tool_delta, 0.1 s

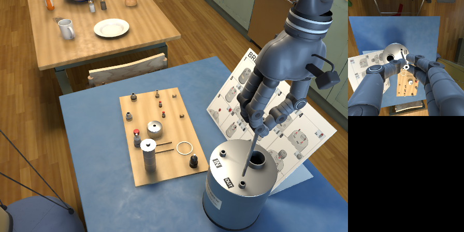R 172 397 355, -11 99 -12, -95 -14 -28, 0, tips 0 -12 177, 15 9 178, -15 11 178. Base. Camera 845, 0 73 68, 100 0 0

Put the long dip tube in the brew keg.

R504501503500500500500t500501499i500500500m500497499 B500500500
